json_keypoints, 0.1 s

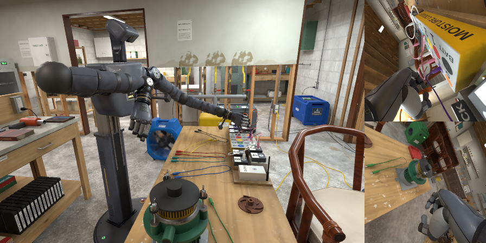R 396 -291 252, -22 -26 -94, 75 -66 0, 7, tips 18 31 107, 18 64 108, 7 43 74, -10 40 66, -21 39 60. L 666 446 123, 88 40 -25, -41 91 -3, 1, tips 18 -35 106, 19 -56 108, 7 -45 62, -10 -43 56, -22 -42 50. Base. Camera 873 -814 532, -47 83 -30, 88 48 -3
{"right": {"points": [422.9, -260.0, 365.0, 385.6, -281.7, 252.2, 406.2, -299.7, 252.2], "thumb": [17.8, 31.1, 106.5], "index": [17.7, 63.5, 107.7], "middle": [6.6, 43.2, 74.4], "ring": [-9.8, 40.1, 65.9], "little": [-21.3, 38.8, 59.8]}, "left": {"points": [559.9, 398.6, 152.6, 661.7, 455.5, 122.4, 670.3, 436.6, 123.0], "thumb": [17.9, -34.8, 106.2], "index": [18.5, -56.1, 107.9], "middle": [6.6, -45.1, 62.4], "ring": [-10.2, -43.5, 55.7], "little": [-22.1, -42.5, 50.3]}, "base": [0.0, 0.0, 0.000]}

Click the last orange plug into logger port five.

{"right": {"points": [423.0, -260.0, 364.9, 385.8, -281.6, 252.1, 406.3, -299.7, 252.1], "thumb": [17.8, 30.3, 106.5], "index": [17.4, 63.8, 107.7], "middle": [6.6, 43.3, 74.6], "ring": [-9.8, 40.0, 65.7], "little": [-20.6, 38.9, 59.2]}, "left": {"points": [560.0, 398.7, 137.5, 661.9, 455.3, 107.2, 670.3, 436.8, 107.8], "thumb": [18.9, -42.2, 102.8], "index": [19.6, -48.8, 103.9], "middle": [6.6, -45.2, 62.4], "ring": [-10.3, -43.7, 55.6], "little": [-21.5, -42.0, 50.7]}}
